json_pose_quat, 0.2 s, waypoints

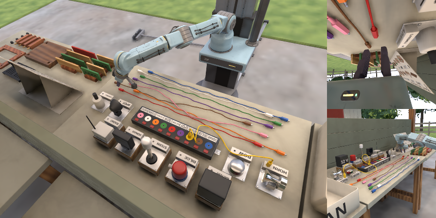R 746 -345 70, 6 -45 -89, 99 15 0, 26. Camera 1246 317 768, -51 -38 -77, -51 86 -9
{"arm": {"position": [0.746, -0.345, 0.070], "rotation": [0.176, 0.635, 0.736, -0.153], "gripper": 0.026}}

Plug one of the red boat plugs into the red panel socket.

{"arm": {"position": [0.746, -0.350, 0.059], "rotation": [0.177, 0.636, 0.736, -0.152]}}
